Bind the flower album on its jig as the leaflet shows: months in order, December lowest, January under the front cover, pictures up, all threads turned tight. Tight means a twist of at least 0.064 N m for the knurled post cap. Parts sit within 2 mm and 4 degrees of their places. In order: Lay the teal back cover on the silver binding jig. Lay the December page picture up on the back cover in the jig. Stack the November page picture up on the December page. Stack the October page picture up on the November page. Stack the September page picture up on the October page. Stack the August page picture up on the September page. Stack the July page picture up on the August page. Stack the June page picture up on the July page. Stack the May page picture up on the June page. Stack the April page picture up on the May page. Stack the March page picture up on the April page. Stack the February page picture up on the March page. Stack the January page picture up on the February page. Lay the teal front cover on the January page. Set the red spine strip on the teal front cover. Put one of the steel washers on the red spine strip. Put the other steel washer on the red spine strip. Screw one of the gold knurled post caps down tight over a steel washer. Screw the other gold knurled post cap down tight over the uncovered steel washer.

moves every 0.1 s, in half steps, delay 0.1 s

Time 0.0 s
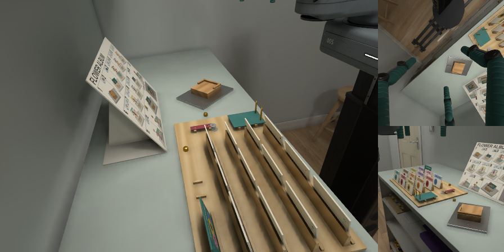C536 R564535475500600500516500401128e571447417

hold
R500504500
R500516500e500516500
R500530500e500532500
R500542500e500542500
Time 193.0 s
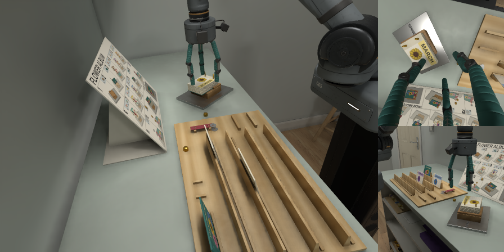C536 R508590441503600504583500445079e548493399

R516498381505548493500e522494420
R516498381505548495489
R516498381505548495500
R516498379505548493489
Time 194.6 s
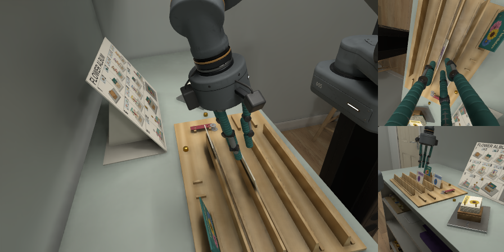C536 R520589343525597504465513407031e557496349

R502514502
R500504502
R500500500500500500500
hold
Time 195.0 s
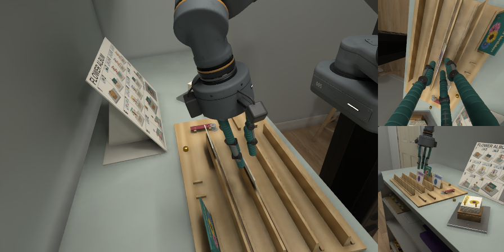C536 R520591343525597503464512408031e557496349

R500500500
hold
hold
R502516500498500500500
R504532497498502500489
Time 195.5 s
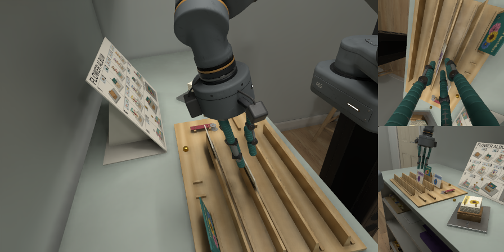C536 R520591343525597504464513408031e557496349

R508534499498502500500
R510528501498500502500
R508516503
hold
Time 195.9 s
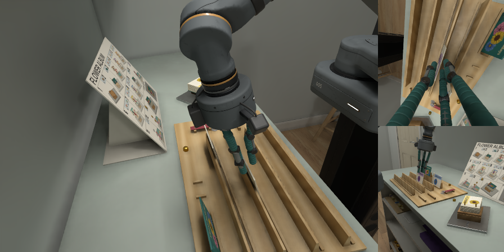C536 R522598342524597502463511408020e557498349

hold
R498500500500500500480
hold
hold
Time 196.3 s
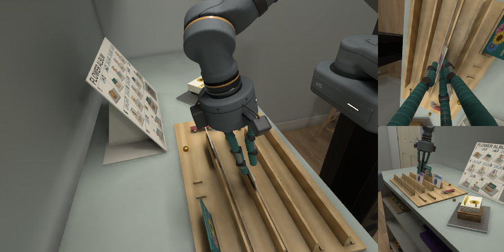C536 R522598343524597502463511408018e557498349

hold
hold
hold
hold
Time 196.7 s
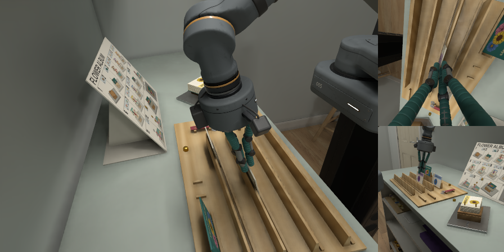C536 R522598343524597502463511408008e557498349

hold
R500478500
R500452500
R502422500
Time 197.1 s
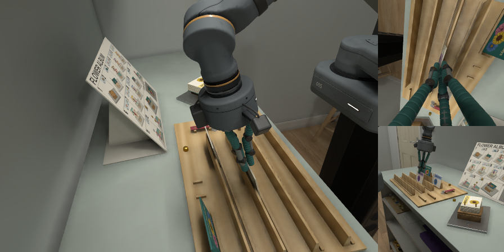C536 R522595342523597502463511408007e559496350

R505406505500504498500
R511422539495526493500
R519452578490548485500
R524482606487562480500
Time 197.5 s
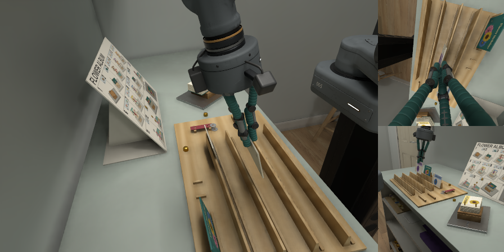C536 R523579346524597499456510411007e562489353

R528500615487570478500
R528508617485572478500e483508595
R528508617487572480500
R528508617487572480500
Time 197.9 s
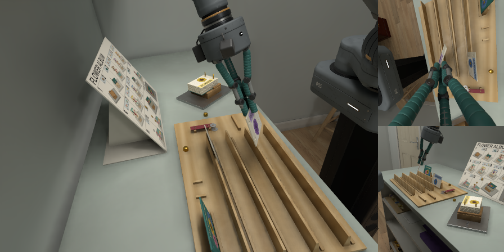C536 R529578370531591474419511442007e560488373

R526508616487570480500
R524508616487570480500
R524512616487570480500
R521528608489564481500
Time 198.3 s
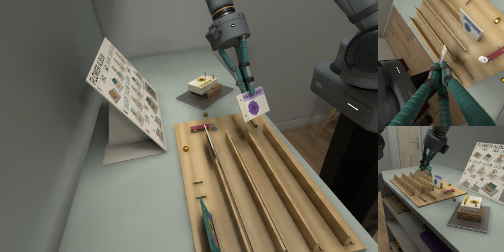C536 R535579395523583449403521490007e557491396

R517548593492554485500
R509568553495532491500e503554566
R504578518e495548535
R500566498504500499500e493536511
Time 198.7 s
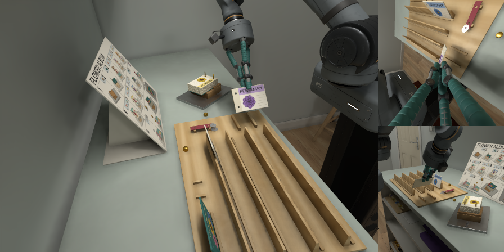C536 R540591415509575435409533526007e557503420

R498544498504500501510e498518502
R500522500504500501507e498506500
Re500500498
R498500500
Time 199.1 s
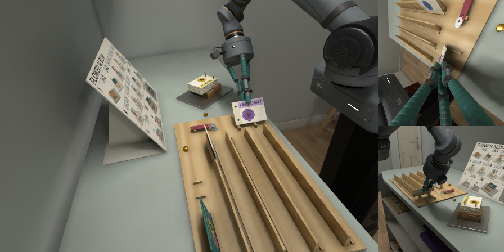C536 R540599414509576436409533527007e556506420

hold
hold
R498502502500500500507
R498510512
